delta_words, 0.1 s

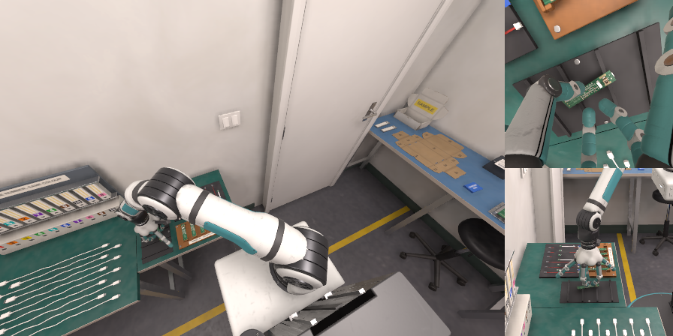R -477 887 311, -1 100 0, -80 -1 -60, 27, tips 0 -22 146, 112 -36 130, 13 18 146, -13 17 147, -113 -37 129. Base. Camera 1731, 0 77 63, 100 0 0

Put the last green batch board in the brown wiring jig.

R down 4 tipaway 0 open 1t500500500i500500500m500500500r500500500l500500500 B500500500
